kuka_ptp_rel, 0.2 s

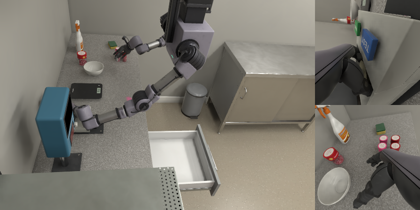R joints -38 42 132 -7 -70 151, 354 -438 293, 71 20 -68, -7 -94 -34, 96, tips 15 -12 123, 26 105 124, 5 106 125, -16 106 122, -40 102 103. L joints 39 4 34 -117 55 34, 695 115 216, 70 -11 -71, 15 99 0, 69, tips 13 -5 124, 24 -89 125, 5 -89 125, -12 -42 58, -28 -39 52. Torso joints 616. Base. Camera 519 1184 1281, -25 -70 -67, -97 22 13

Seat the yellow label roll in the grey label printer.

L: PTP_REL {A1 0.04, A2 0.00, A3 -0.06, A4 0.02, A5 -0.01, A6 -0.03}
L: GRIP(74.3)
L: SET_thumb({thumb_x -0.1, thumb_y 3.8, thumb_z -0.1})
L: SET_index({index_x 0.1, index_y -3.2, index_z 0.0})
L: SET_middle({middle_x 0.0, middle_y -3.6, middle_z 0.0})
